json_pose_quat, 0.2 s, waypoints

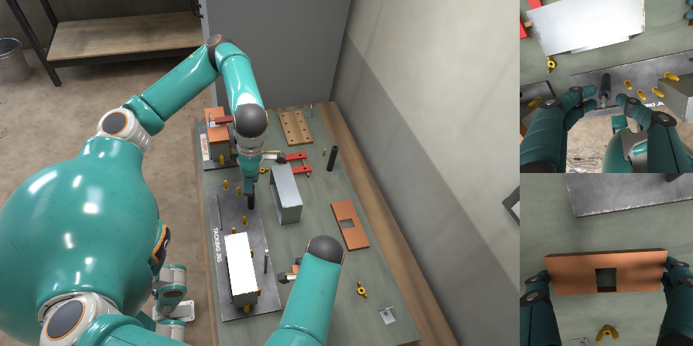R 508 -140 23, 0 1 -100, 0 100 1, 126, tips 0 -85 140, 12 83 141, -12 83 141. L 390 121 139, -1 3 -100, -18 -98 -3, 26, tips 0 22 145, 12 -21 146, -12 -21 147. Base. Camera 350 -397 854, 8 61 -79, 99 -11 1
{"right": {"position": [0.508, -0.140, 0.023], "rotation": [0.001, -0.001, -1.000, -0.004], "gripper": 0.126, "thumb": [0.000, -0.085, 0.140], "index": [0.012, 0.083, 0.141], "middle": [-0.012, 0.083, 0.141]}, "left": {"position": [0.390, 0.121, 0.139], "rotation": [0.016, -0.996, 0.089, 0.006], "gripper": 0.026, "thumb": [0.000, 0.022, 0.145], "index": [0.012, -0.021, 0.146], "middle": [-0.012, -0.021, 0.147]}, "base": [0.000, 0.000, 0.000]}

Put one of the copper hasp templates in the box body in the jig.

{"right": {"rotation": [0.001, -0.001, -1.000, -0.003], "thumb": [0.000, -0.070, 0.146], "index": [0.012, 0.070, 0.146], "middle": [-0.012, 0.072, 0.145]}, "left": {"position": [0.392, 0.122, 0.169], "rotation": [0.016, -0.996, 0.085, 0.006], "gripper": 0.035, "thumb": [0.000, 0.027, 0.146], "index": [0.012, -0.026, 0.146], "middle": [-0.012, -0.025, 0.147]}}
